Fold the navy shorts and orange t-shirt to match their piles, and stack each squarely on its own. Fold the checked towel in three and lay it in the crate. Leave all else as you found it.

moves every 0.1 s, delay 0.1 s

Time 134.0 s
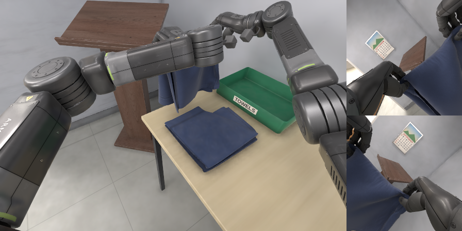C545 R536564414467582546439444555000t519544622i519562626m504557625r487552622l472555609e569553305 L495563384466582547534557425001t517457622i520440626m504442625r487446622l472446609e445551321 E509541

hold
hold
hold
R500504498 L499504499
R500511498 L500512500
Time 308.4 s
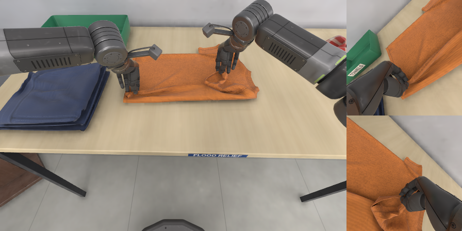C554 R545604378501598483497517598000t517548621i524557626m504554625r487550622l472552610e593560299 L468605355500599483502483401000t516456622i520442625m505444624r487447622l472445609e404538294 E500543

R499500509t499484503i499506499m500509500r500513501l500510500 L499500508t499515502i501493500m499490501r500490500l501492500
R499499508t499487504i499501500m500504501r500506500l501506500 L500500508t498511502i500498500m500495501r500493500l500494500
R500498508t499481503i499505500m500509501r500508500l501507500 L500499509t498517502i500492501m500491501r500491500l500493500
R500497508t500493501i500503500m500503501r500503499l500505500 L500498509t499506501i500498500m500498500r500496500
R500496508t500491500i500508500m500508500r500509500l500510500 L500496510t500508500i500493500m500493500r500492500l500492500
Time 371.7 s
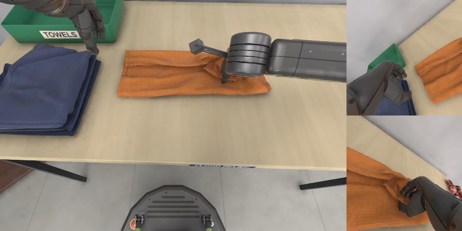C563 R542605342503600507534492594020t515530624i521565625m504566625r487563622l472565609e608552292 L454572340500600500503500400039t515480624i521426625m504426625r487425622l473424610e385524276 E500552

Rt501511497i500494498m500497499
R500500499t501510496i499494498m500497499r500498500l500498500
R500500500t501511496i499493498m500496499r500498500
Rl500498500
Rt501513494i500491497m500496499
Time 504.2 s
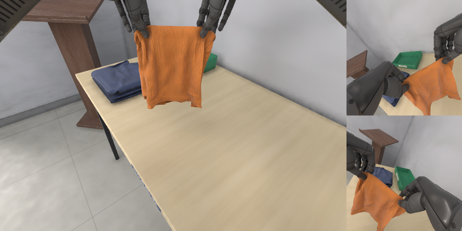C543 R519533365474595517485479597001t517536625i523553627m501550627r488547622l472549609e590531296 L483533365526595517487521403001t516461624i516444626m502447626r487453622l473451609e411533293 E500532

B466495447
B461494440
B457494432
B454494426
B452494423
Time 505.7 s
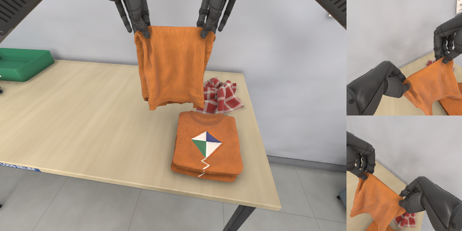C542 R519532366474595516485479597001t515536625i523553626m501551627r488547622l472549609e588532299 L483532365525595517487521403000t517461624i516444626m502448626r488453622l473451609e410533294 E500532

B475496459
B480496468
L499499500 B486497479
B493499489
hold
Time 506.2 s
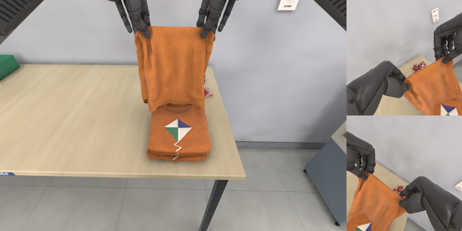C542 R519533366474595516485479597001t515536625i523553626m501551627r488547622l472549609e590532296 L483533366525595517487521403000t517461624i516444626m502448626r488453622l473451609e412533295 E500532

hold
hold
hold
hold
hold
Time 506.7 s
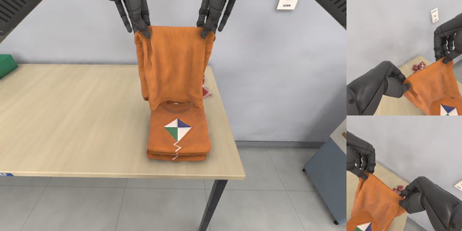C543 R519533366474595516485479597001t515536625i523553626m501551627r488547622l472549609e591531294 L483533365526595517487521403000t517461624i516444626m502448626r488453622l473451609e413533294 E500532

hold
hold
L500499499
hold
R500498498 E500506
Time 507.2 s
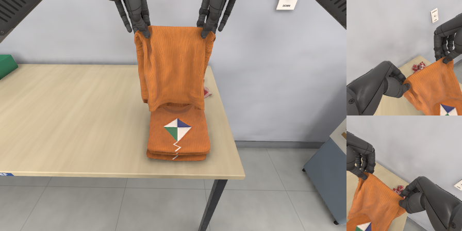C543 R519533366474595516485479597001t515536625i523553626m501551627r488547622l472549609e591531294 L483533365526595517487521403000t517461624i516444626m502448626r488453622l473451609e413533294 E500532

E500514
E500518
hold
hold
hold
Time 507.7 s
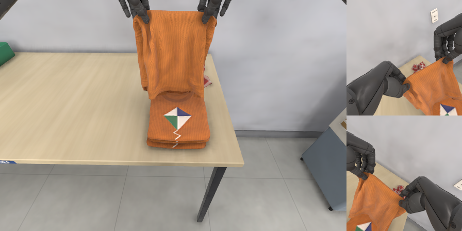C546 R519531366474595516485479597001t515536625i523553626m501551627r488547622l472549609e591530295 L483531366526595517487521403000t517461624i516444626m502448626r488453622l473451609e413532294 E500535

hold
hold
hold
hold
hold
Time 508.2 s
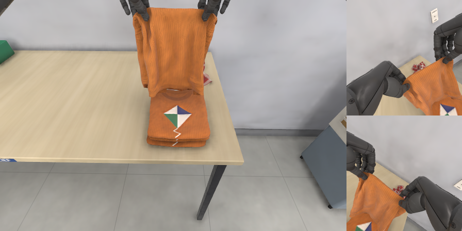C546 R519531366474595516485479597001t515536625i523553626m501551627r488547622l472549609e591530295 L483531366526595517487521403000t517461624i516444626m502448626r488453622l473451609e413532294 E500535

hold
hold
hold
R501499503501500500500 L501499503501501500500
R502499508502499499500 L501499508502501501500
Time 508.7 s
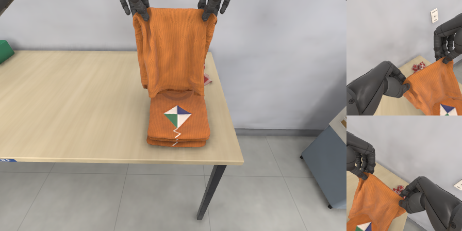C546 R519531366474595516485479597001t515536625i523553626m501551627r488547622l472549609e591530295 L484531366526595517487521403000t517461624i516444626m502448626r488453622l473451609e413532295 E500535

R502500514503498498500 L502500514503502502500
R503501517503498498500 L503501518503502502500
R503501519504498498500 L504501519504503502500
R503501519504498498500 L503501519504503502500
R503501519504498498500 L503501519504503502500
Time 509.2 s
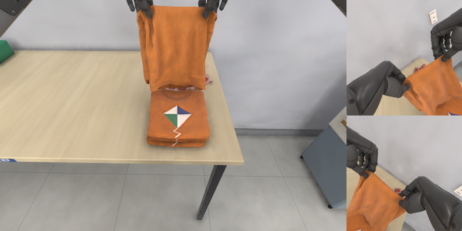C546 R520532376477595521480474595001t515536625i523553626m501551627r488547622l472549609e588531297 L485532376523595521481526405000t518461624i516444626m502448626r488453622l473451609e418533297 E500535

R503501519504498498500 L503502519504502502500
R503502519505497498500 L503502519505502502500
R503503519505497499500 L503502519505503501500
R503503519504498499500 L503503518504503501500
R503503519504498498500 L503504519504503501500
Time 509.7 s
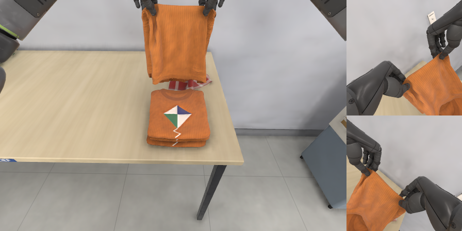C546 R522534386478594526475469592001t515536625i523553626m501551627r488547622l472549609e585533299 L486534386522594527476532408000t518461624i516443626m502448626r488453622l473451609e423534299 E500535

R503504518505497498500 L503504519505503502500
R502505517505497498500 L502504518505502502500
R502505516504498499500 L502504516504502501500t501471486
R502503514503498499500 L502504513503502501500
R501502510503499499500 L502503510503501501500
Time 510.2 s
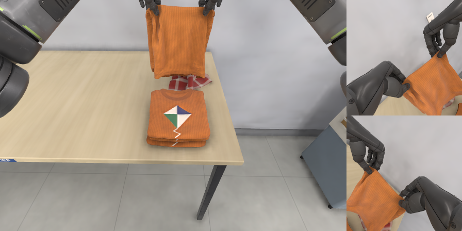C546 R523537396480593532470463588001t515536625i523553626m501551627r488547622l472549609e580536301 L488536396520593532471537412000t518461624i516443626m502448626r488453622l473451609e430535301 E500535

R501501506502499499500 L501502506502501501500
R501501502 L500500502
R500499500501500500500
hold
hold
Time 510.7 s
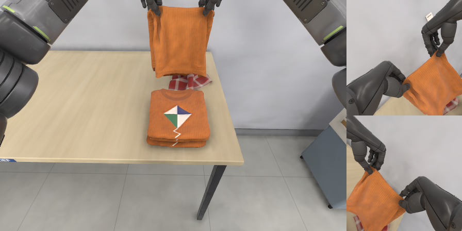C546 R523537399480592534469461587001t516536625i523553626m501551627r488547622l472549609e578536301 L488538399519592534469538413000t518461624i516443626m502448626r488453622l473451609e433536302 E500535

hold
hold
hold
hold
hold
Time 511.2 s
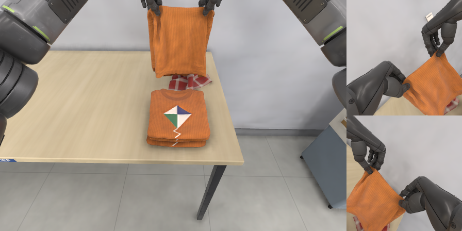C546 R524537399480592534469461587001t516536625i523553626m501551627r488547622l472549609e578536301 L488537399519592534469538413000t518461624i516443626m502448626r488453622l473451609e433536302 E500535

hold
hold
R500499498
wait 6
R499503498e500498501 L499503498
R499508498 L499508498501500500500e495505500
R500513498 L499515498e492509500
R500517497501499500500 L500517496e489510499
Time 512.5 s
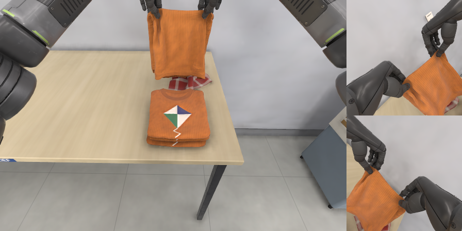C546 R523540399480592534469461587001t516536625i523553626m501551627r488547622l472549609e579537301 L488540399519592534469539413000t518461624i516443626m502448626r488453622l473451609e431537302 E500535

R499520494501499500500 L499520494501499500500e487514500
R499518492502500500500 L499518491
R500511486 L499512485502499499500
R500508480501501501500 L499508480
R499505478 L499504478
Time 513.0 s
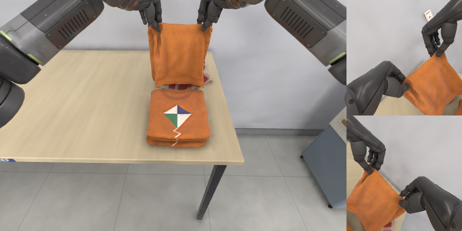C547 R523549395480591536468459586001t516536625i523553626m501551627r488547622l472549609e586542300 L488549394520591537471541414000t518461624i516443626m502448626r488453622l473451609e423543300 E500535

R499505478 L499505479500499500500
R499506479501500500500 L499507480
R500507480501501500500 L499507480501499500500
R500508480 L500507480
R499508480501501501500 L500508479501499499500
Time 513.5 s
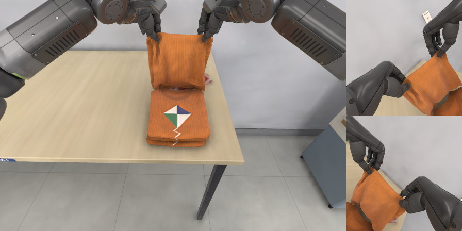C547 R523552385480590538470458586001t516536625i523553626m501551627r488547622l472549609e595546296 L487552384519590539472543414000t518461624i516443626m502448626r488453622l473451609e414547298 E500535

R499509480 L499509480501499499500
R500510481501501501500 L500509480e488505494
R500510481 L500511481501499500500e490504495
R500510481501501500500 L499510481
R499512481 L499512481501499499500
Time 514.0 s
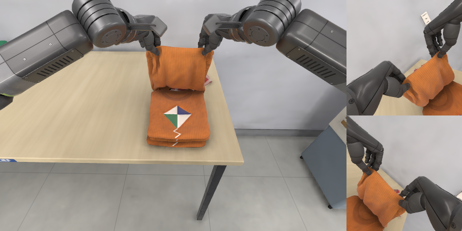C546 R523558375479589540472456585001t516536625i523553626m501551627r488547622l472549609e602550293 L488558375519589541474545414000t518461624i516443626m502448626r488453622l473451609e407550295 E500535

R500511482501501500500 L499510482501499499500
R500511482501501501500 L500511482501499499500
R500511482501501501500 L500511482501499500500
R499511482501501501500e508506494 L500512482501499500500
R499512482502501500500e509506493 L500512482501499500500
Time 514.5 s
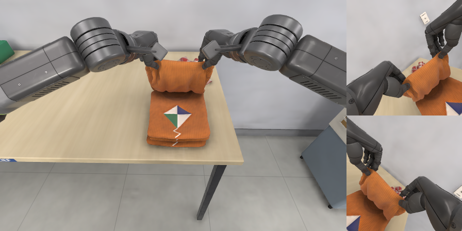C546 R523565366479588542474454585001t516536625i523553626m501551627r488547622l472549609e607555290 L488565366520588543476547415000t518461624i516443626m502448626r488453622l473451609e403555293 E500535

R499512482 L499513482501499499500
R500513482501501501500 L499513482501499499500
R500513483501501501500 L500513482501499499500
R500512483501501501500 L500512483501499500500
R500512483501501500500 L500512483501499500500
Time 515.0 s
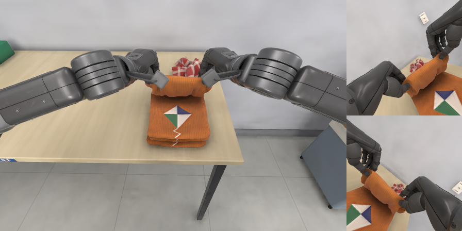C546 R523572358479587545476451584001t516536625i523553626m501551627r488547622l472549609e611559287 L488572357520587545479549415000t518461624i516443626m502448626r488453622l473451609e399560290 E500535

R499512483501501500500 L499512483501498499500e495507496
R499512483502501501500 L499513483501499499500e495507496
R500513483 L499513483502499500500e496508496
R500513483501501500500 L500512482502499500500
R499512483501501500500 L500512482
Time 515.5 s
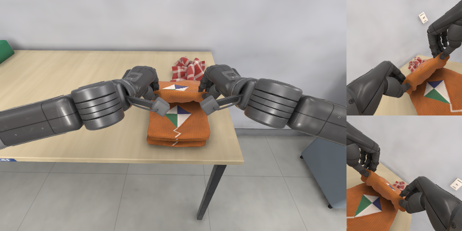C546 R523579349479586547478449583001t516536625i523553626m501551627r488547622l472549609e614564284 L487579349520585548481552416000t518461624i516443626m502448626r488453622l473451609e397564288 E500535

R499513482502501500500 L500513483501499499500
R500513483502501501500 L499513483
R500513483e504507494 L499512483501499500500
R500513483501501500500e503506495 L500513483502499500500
R499511485501501500500 L500512485
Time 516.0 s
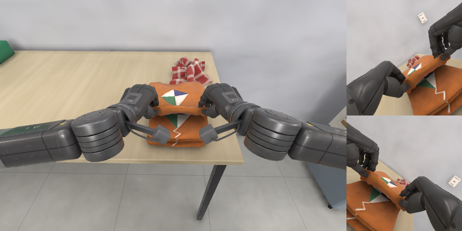C546 R523586341479584550480447582001t516536625i523553626m501551627r488547622l472549609e615569281 L487586340519584550483553417000t518461624i516443626m502448626r488453622l473451609e395570286 E500535

R500510487 L499511487
R500507490501500500500 L499507490501500499500
R500505492501500500500 L500504492
L500502495
R500500498
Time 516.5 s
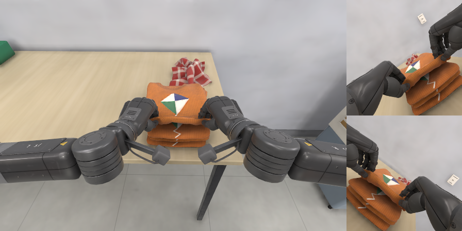C546 R523591336479583551481445582001t516536625i523553626m501551627r488547622l472549609e616573279 L487591335520583552484555418000t518461624i516443626m502448626r488453622l473451609e395575284 E500535

hold
hold
hold
hold
hold
L500499500
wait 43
R500501497501500500500 L500501497501499500500
R501504495502500500500 L500503495
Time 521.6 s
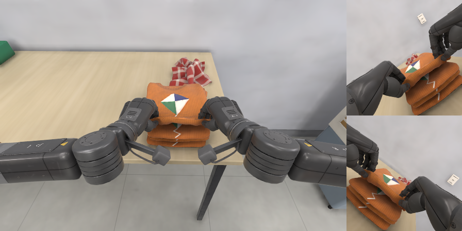C546 R523591336479583551481445582001t516536625i523553626m501551627r488547622l472549609e616573279 L487591335520583552484555418000t518461624i516443626m502448626r488453622l473451609e395575284 E500535

R501505494 L501505494502500500500
R501505494502500500500 L501505494
R501504495 L501505494501500500500
R501504495502500500500 L501504495501500500500e501502501
R500503496 L501503496501500500500e500500501
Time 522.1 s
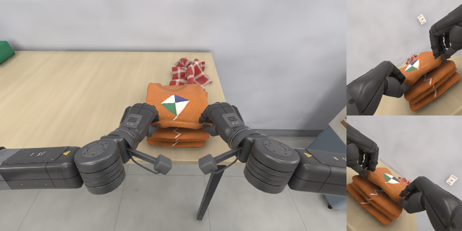C546 R524594334479582553481443580001t516536625i523553626m501551627r488547622l472549609e617575277 L488594333520582554484557420000t518461624i516443626m502448626r488453622l473451609e395578284 E500535

L500501498
hold
hold
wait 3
R500498496499500500500i496479491m504488494 L500499496
R500498494t502526489i497483493m503490494r500502500l500502500 L500499494499500500500t500478490i504517493m502507496r500498500l500497500
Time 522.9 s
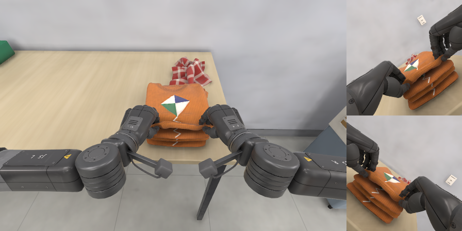C546 R524594333479581554481442579001t516536625i523553626m501551627r488547622l472549609e617576277 L488594332520581555484558420000t518461624i516443626m502448626r488453622l473451609e395577284 E500535

R500497492499500500500t500510497i498499499m502502498r500507500l499508501 L499498492498500500500t498495498i505504498m501497499r500493500l499490500
R500497492498500500500t499505499i498500499l500506500 L499497492t497501500i503502499m501497499r500491500l500492500
R500497492498500500500t498498499i495510500m501508498r500510500l500509500 L500496492498500500500t496508501i502495499m501491499r500487500l499488500
R500496493498500500500t498501499i497502498m501503498r500504500l501504500 L500496493498500500500t495504500i501499499m502496499r500494500l500495500
R500496493498500500500t499496499i497507497m501508498r500507500l500506500 L500496493498500500500t497508500i501493499m502491500r500492500l500494500
